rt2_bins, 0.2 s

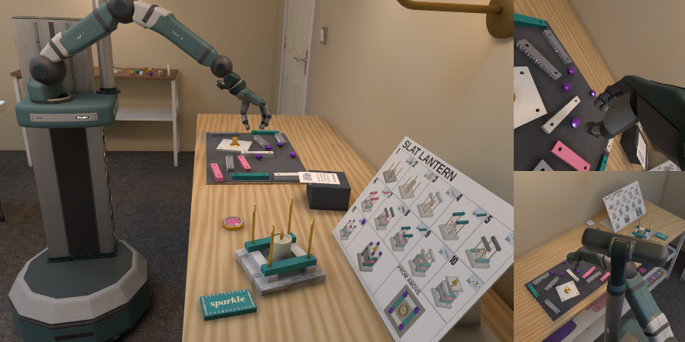R 225 688 130, 21 3 -98, -3 100 2, 35, tips 15 22 124, 21 72 125, 4 72 125. Base. Camera 1575 350 545, -89 23 -39, 23 97 5

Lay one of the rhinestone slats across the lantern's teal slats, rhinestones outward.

0 86 146 117 128 136 134 161 128 128 128 128 128 128 128 128 128 128 128 128
